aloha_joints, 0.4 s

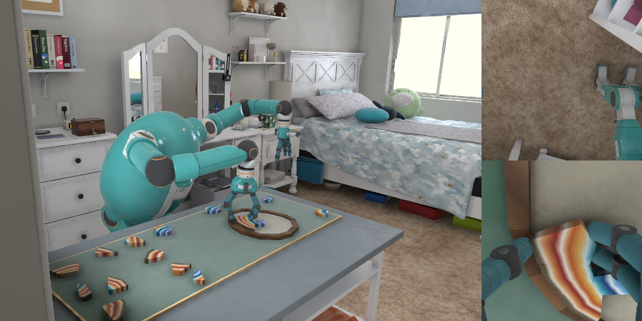R joints 100 69 -58 106 -86 99 -152, 498 -210 38, -7 -1 -100, 84 53 -6, 45, tips 0 -32 145, 12 28 147, -12 31 147. L joints 58 106 -16 112 -73 95 -57, 428 406 110, 0 0 -100, 0 -100 0, 126, tips 0 75 145, 12 -74 147, -12 -74 147. Torso joints 343. Base. Camera 1044 -1413 575, -40 88 -25, 91 42 2
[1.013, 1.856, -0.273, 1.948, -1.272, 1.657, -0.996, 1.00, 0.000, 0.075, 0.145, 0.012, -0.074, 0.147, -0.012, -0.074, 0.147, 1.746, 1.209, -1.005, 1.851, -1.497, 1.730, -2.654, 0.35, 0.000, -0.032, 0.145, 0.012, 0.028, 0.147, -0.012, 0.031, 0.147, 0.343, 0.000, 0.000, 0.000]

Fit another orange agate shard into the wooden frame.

[1.013, 1.856, -0.273, 1.949, -1.272, 1.657, -0.996, 1.00, 0.000, 0.075, 0.145, 0.012, -0.074, 0.147, -0.012, -0.074, 0.147, 1.746, 1.210, -1.005, 1.851, -1.496, 1.732, -2.654, 0.43, 0.000, -0.036, 0.146, 0.012, 0.032, 0.147, -0.012, 0.035, 0.147, 0.343, 0.000, 0.000, 0.000]
